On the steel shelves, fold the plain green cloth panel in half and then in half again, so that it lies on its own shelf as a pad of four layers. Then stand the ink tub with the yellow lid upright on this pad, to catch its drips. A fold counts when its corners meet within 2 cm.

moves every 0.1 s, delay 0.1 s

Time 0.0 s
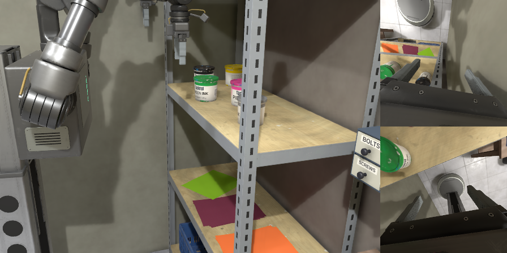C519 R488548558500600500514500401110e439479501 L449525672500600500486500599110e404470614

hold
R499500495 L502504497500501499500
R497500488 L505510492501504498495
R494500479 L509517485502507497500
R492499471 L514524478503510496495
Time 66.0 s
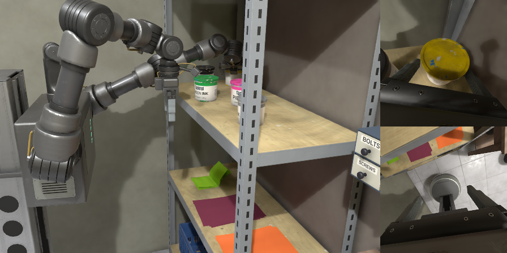C519 R479587529500600500514500401110e433510473 L552580666517558580598500478110e471560602

L502506509
hold
hold
L500500499500500500494
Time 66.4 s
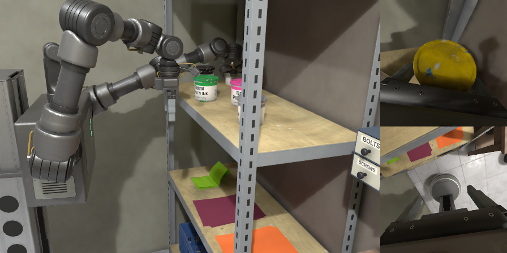C519 R479587529500600500514500401110e433510473 L553583671518558580598500478110e472562605

L500500500
hold
L500500500500500499494
hold
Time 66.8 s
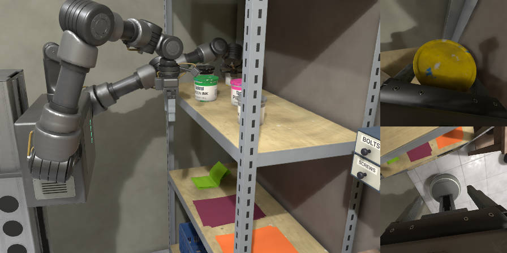C519 R479587529500600500514500401110e433510473 L553583671518558580598500478104e472562605

L500499499500501500494
hold
L500500500500500500494
hold
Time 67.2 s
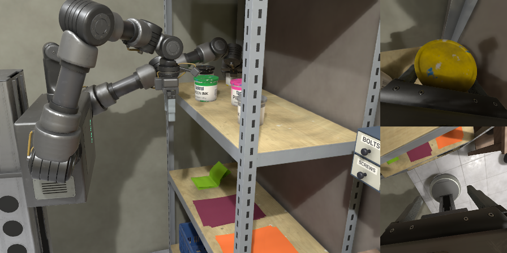C519 R479587529500600500514500401110e433510473 L553583671519558579597500477092e471562605

L500500500500500500494
hold
L500500500500500500494
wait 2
L498492499
L497484499500502500500
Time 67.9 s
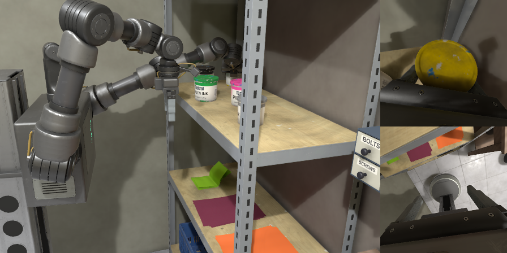C519 R479587529500600500514500401110e433510473 L553583671518558580597500477088e471562605

L497478497500506500500e494486496
L497475494501509499500e493484491
L499472492501513499500e492482486
L500471492500517500500e490480483
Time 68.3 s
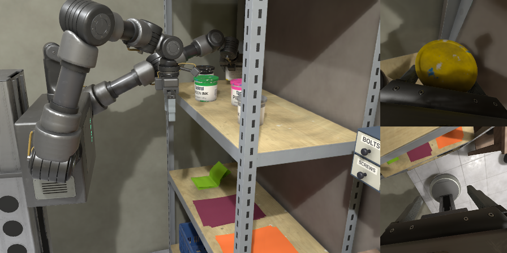C519 R479587529500600500514500401110e433510473 L552575669527557578595500468088e469557603

L499471490500519500500
L497470490500519500500
L495471489500519500500
L493472489500519500500
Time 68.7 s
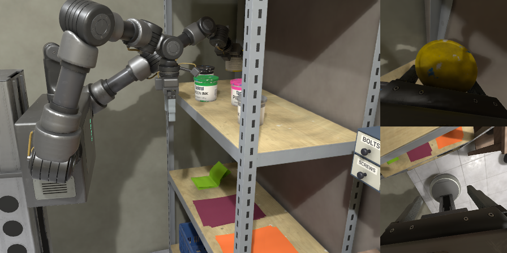C519 R479587529500600500514500401110e433510473 L552563666547558567582500443088e465549596

L492475488501519500500
L490476489501518500500
L486477488500519500500
L483479487500519500500
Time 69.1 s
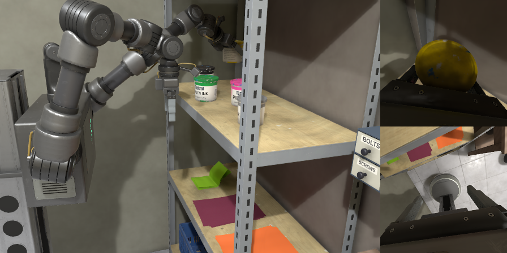C519 R479587529500600500514500401110e433510473 L548553661563557552563500423088e459542592

L479481487500519499500
L476484486500519500500
L470487485500519500500e478478498
L464491485500518500500e472474497
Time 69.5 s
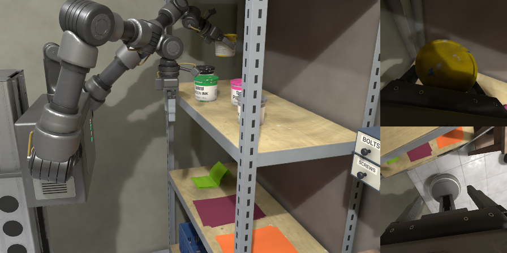C519 R479587529500600500514500401110e433510473 L539546655576557532539500408088e453534592

L456497484500517500500e466471495
L450502484500517500500e461470495
L447508485500514500500e458471494
L448513486500511501500e456474495
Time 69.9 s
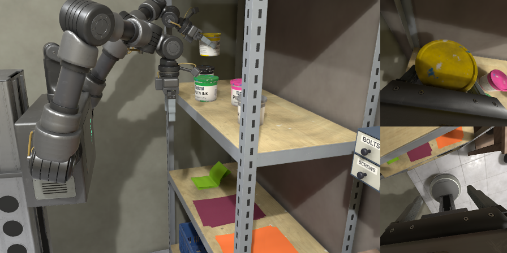C519 R479587529500600500514500401110e433510473 L520545650582556512514500401088e439523589

L449518488500509501500e454477496
L450520489500507501500e459481497
L450522491500505501500e469487495
L451523492500503501500e476492494
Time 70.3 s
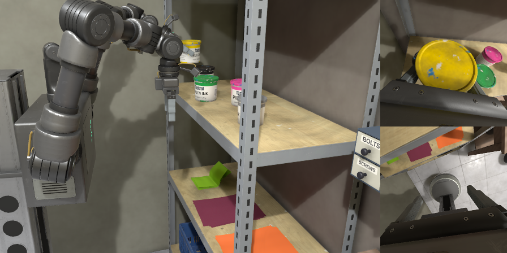C519 R479587529500600500514500401110e433510473 L498553645583556502502500400088e421513587

L452525492500502501500e479494495
L453526493e480494496
L454526494e481494499
L456526495e481495501
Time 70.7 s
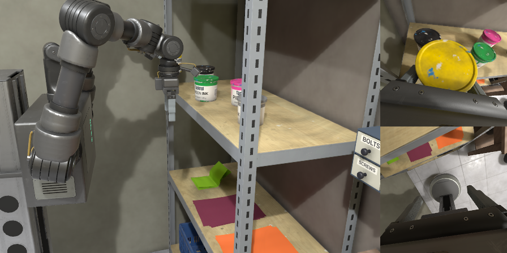C519 R479587529500600500514500401110e433510473 L478564642583556500500500400088e411510585

L466521496e487497502
L476515497e494499502
L487508499
hold
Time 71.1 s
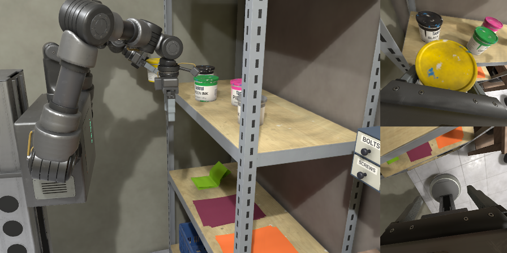C519 R479587529500600500514500401110e433510473 L465572641582557500500500400088e405508585

hold
hold
hold
R500502499 L499501500
R500505499e499505500 L499504500e500506500
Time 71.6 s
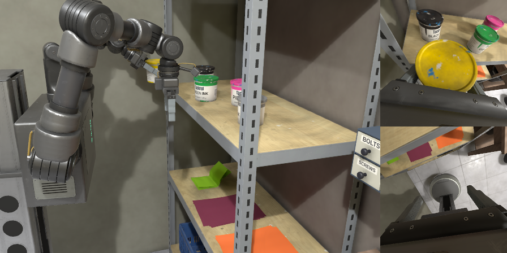C519 R479587529500600500514500401110e433510473 L465573641582557500500500400088e405508585

R500509500e499510500 L500508500e500511500
R499512500e499514500 L500512500e499514499
R499516500e500517500 L500515500e499517499
R500520500e500520500 L499519499e499520500
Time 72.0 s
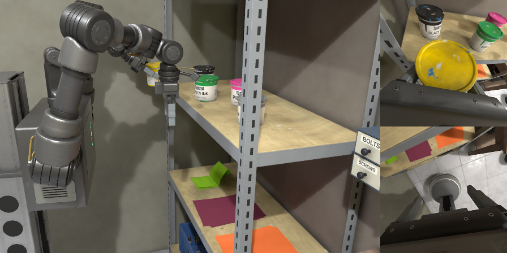C519 R479591529500600500514500401110e433514473 L465577641582557500500500400088e405512585

R500523500e501521500 L499521499e500521501
R500526499e502522499 L499525500e501521502
R500525499e502522499 L500524500e501522502
R500522500e501521500 L500522500e500521501
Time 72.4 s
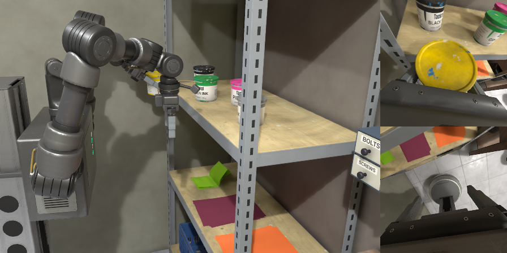C519 R479602529500600500514500401110e433523473 L465588641582557500500500400088e406521586

R499521500e500521500 L499520499e499521500
R499521500e500521500 L499519499e499521499
R500520500e500521500 L499519499e499521499
R500519499e499521500 L500518500e499521499
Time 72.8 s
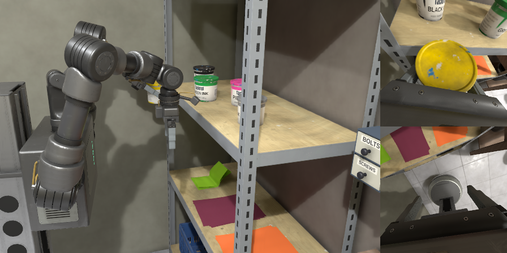C519 R479611529500600500514500401110e433532473 L465597641582557500500500400088e406530586

R500520499e499521500 L500519500e499521500
R500522500e500521500 L499521500e500521500
R500522500e501521500 L499521499e500521500
R500520500e500521500 L500519500e499521500
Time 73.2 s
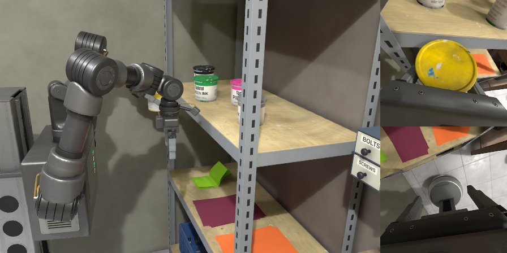C519 R479620529500600500514500401110e433541473 L465606641582557500500500400088e406539586

R500521499e500521500 L500520500e499521500
R499521499e500521500 L499520500e499521500
R499520500e500521500 L499519499e499521499
R500520500e499521500 L499519499e499522499
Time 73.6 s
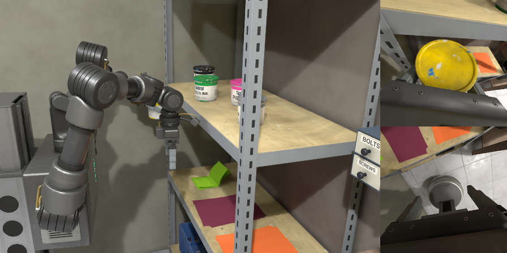C519 R479629529500600500514500401110e433549473 L465615641582557500500500400088e406547586

R500522500e500522500 L499520499e500521500
R500521500e500521500 L500520500e500521500
R500520500e500521500 L500519500e499521500
R500521499e500521500 L499520500e499521500
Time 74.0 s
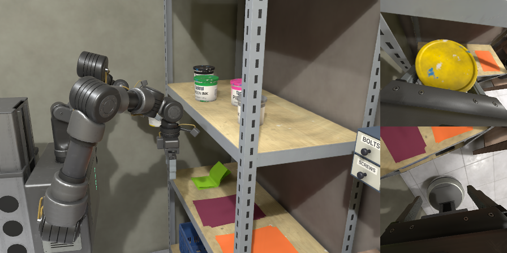C519 R479638529500600500514500401110e434559473 L465624641582557500500500400088e406556586

R499520499e500521500 L499520500e499521500
R500520500e500521500 L500520500e499521500
R500521500e500522500 L500520499e499522500
R500522500e500522500 L499520499e499522499
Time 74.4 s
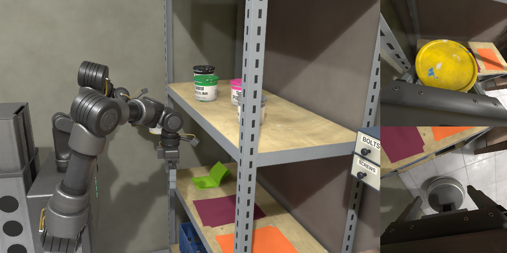C519 R479647529500600500514500401110e433567473 L465633641582557500500500400088e406565586

R500522499e500522500 L499521500e500522500
R499521499e499521500 L499520500e499522500
R500522500e500521500 L500521500e499521500
R500521500e500521500 L500520499e499521500
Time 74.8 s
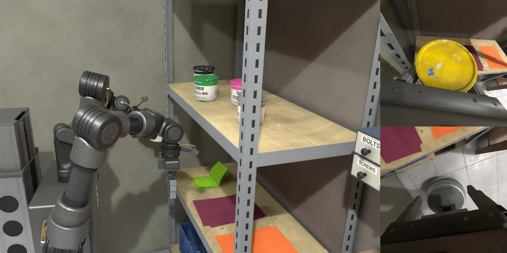C519 R479656529500600500514500401110e433577473 L465642641582557500500500400088e406575586

R500521500e500521500 L500520499e500521500
R499521500e500521500 L499520500e500521500
R499519500e500521500 L499518500e499521500
R500518500e499521500 L499517500e498521499
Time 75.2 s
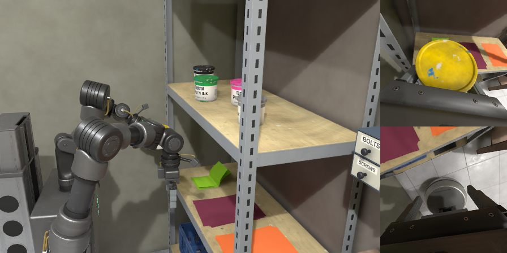C519 R479665529500600500514500401110e433586473 L465651641582557500500500400088e406584586

R500516499e497520500 L500514500e497521497
R500512499e497516501 L500511500e497517497
R500507500e499510500 L500507499e499510499
R500504500e500504500 L499503499e500504500
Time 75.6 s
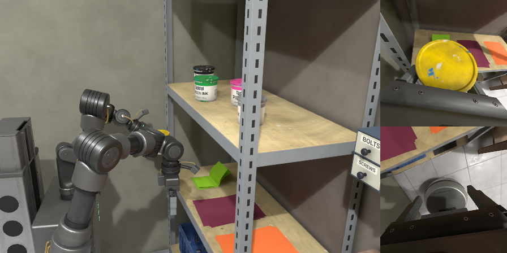C519 R479671529500600500514500401110e432594473 L465657641582557500500500400088e405592585

Le500501501
hold
L500500500
hold
hold
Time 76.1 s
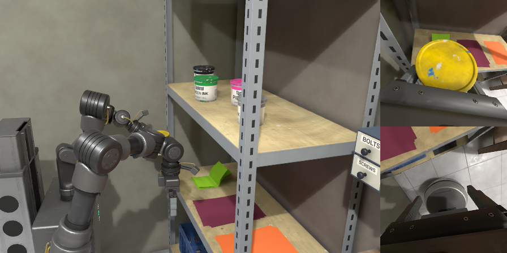C519 R479672529500600500514500401110e432595473 L465657641582557500500500400088e405593585

L504497497
L512493493500502500500
L524491489500504500500
L535491488500504500500e511504496
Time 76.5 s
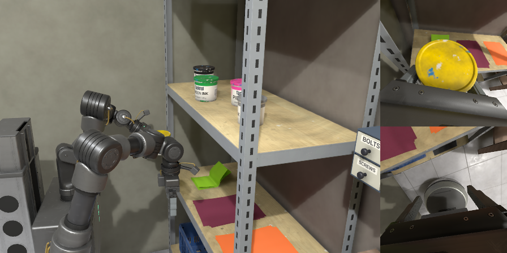C519 R479672529500600500514500401110e432595473 L467656640582557499499500400088e407594584

L544493490500503499500e512504499
L548495494500503499500e520506502
L549500498e529509506
L549505502500501499500e532511508
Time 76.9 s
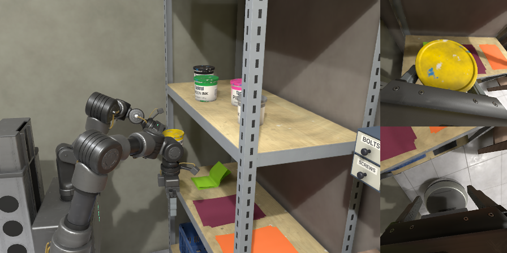C519 R479672529500600500514500401110e432595473 L484654636582558495494500400088e414596583

L548507505e533512511
L547509508e532514512
L545510510e530514513
L544511510e529515514
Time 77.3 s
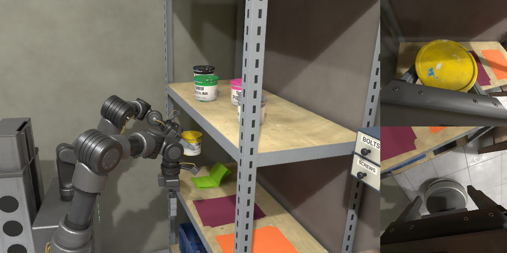C519 R479672529500600500514500401110e432595473 L505657637582557494492500400088e428601587

L543512512500499500500e528516514
L542513513500498500500e530520513
L540513514
L538513514501498499500
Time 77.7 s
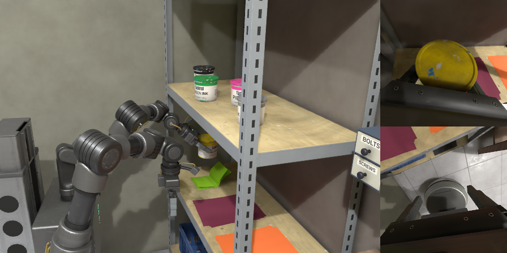C519 R479672529500600500514500401110e432595473 L524663641581558494493499400088e440608592

L538513515500498499500
L538514515500498499500
L537514516500497499500
L535514516501497499500
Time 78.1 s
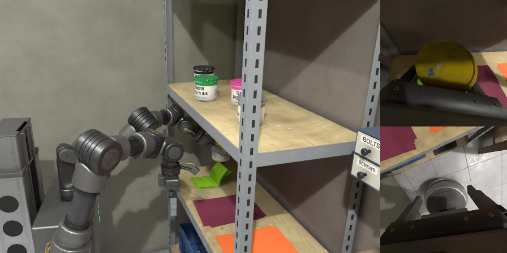C519 R479672529500600500514500401110e432595473 L540669646582558496495499400088e451617599

L534513516501497499500
L533513516e522529517
L529512515500498499500e520529515
L523510511500498500500
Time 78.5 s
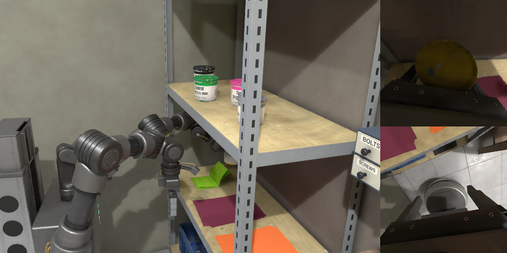C519 R479672529500600500514500401110e432595473 L556675652582557499499500400088e460628606

L514504508
L505500504
hold
hold
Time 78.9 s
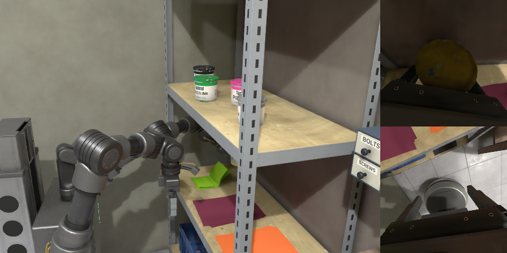C519 R479672529500600500514500401110e432595473 L563679655582558500500499400088e464634610

hold
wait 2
L499497501
hold
hold
